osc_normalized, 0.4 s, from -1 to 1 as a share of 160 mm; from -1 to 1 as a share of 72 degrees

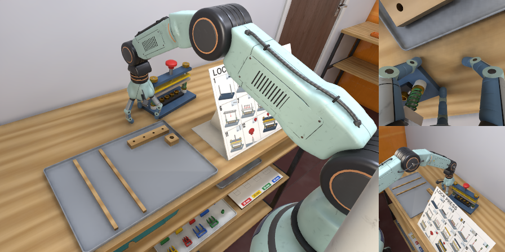R 654 52 19, 2 -6 -100, 77 64 -2, 88, tips 0 -53 147, 46 26 147, -42 28 147. Base. Camera -29 428 612, 57 -52 -64, -61 -79 9

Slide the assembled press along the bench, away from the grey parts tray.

[0.020, -0.252, 0.000, 0.000, 0.002, -0.002, -0.45, 0.000, 0.000, 0.000, 0.000, 0.000, 0.000, -0.020, -0.006, -0.007, 0.000, 0.000, 0.000]
